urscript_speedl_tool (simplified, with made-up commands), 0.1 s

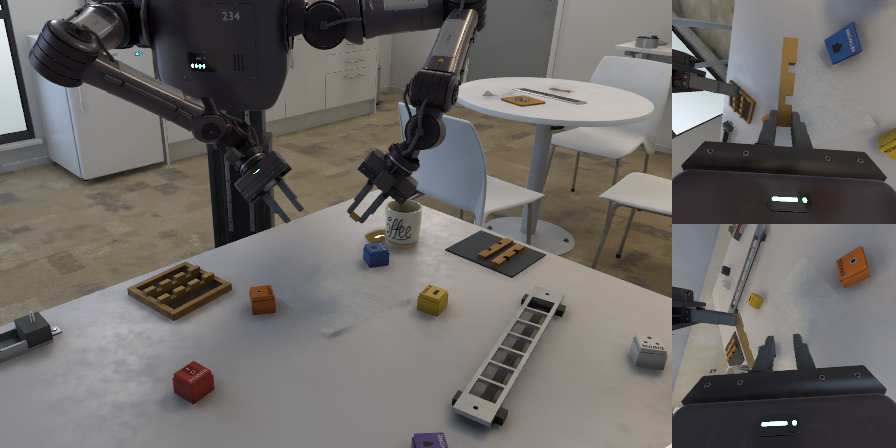R -86 503 1134, 63 62 -46, -75 64 -17, 26. L 52 484 1095, -58 81 2, 78 56 -27, 19. Base. Camera 640, 1 42 91, 100 -1 0

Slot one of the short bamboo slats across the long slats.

right: speedl(in_tool([-0.044, -0.131, 0.074, 0.40, 0.33, -0.35]), a=5)
right: rq_move(194)
left: speedl(in_tool([-0.058, -0.066, 0.054, 0.14, -0.24, -0.10]), a=5)
left: rq_move(255)
set_base([0.000, 0.000, 0.00])
